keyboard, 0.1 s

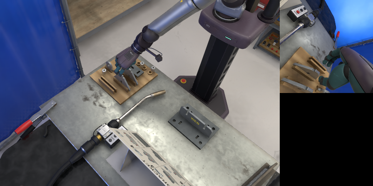R -49 913 752, -23 95 23, -71 0 -70, 35, tips 15 22 124, 23 71 126, 6 72 125, -10 41 66, -21 39 59. Base. Camera 1072, 3 83 56, 100 -3 0

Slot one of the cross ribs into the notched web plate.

> f1
